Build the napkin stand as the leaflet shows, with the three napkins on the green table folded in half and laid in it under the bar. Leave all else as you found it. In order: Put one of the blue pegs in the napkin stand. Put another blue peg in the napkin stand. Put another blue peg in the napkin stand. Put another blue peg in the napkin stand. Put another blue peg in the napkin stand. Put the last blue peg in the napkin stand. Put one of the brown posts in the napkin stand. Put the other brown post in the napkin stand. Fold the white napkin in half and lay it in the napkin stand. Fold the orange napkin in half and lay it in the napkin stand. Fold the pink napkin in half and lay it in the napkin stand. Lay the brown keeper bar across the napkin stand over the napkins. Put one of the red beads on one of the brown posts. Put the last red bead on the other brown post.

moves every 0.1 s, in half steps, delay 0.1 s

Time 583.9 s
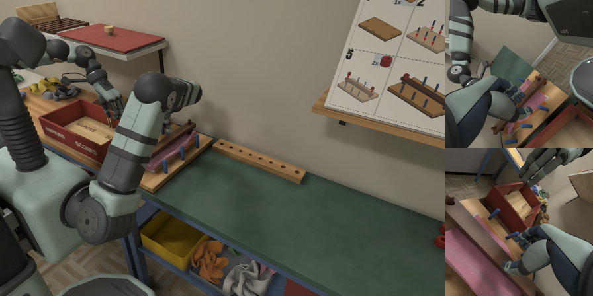C536 R449644476499600501415499553045t513510605i518568605m504569605r490569602e465572400 L412625469500600500416500554020t513478605i517444605m504445605r490444602e323581470

R513500490500508500500
R521498487501512501500
R527496482501516501500
R534496477503522503500
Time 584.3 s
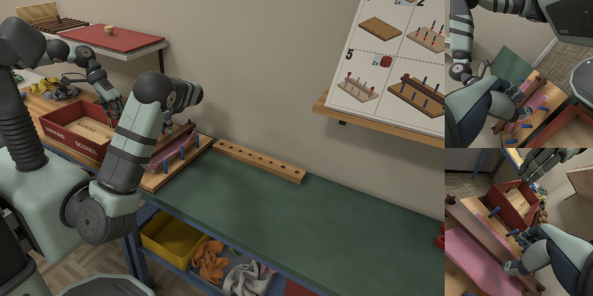C536 R453644474498600501419498559045t513510605i518568605m504569605r490569602e465570396 L412625469500600500416500555020t513478605i517444605m504445605r490444602e323581470

R540496475503524503500
R547496473503528503500
R551496469504534504500
R554498466504534504500
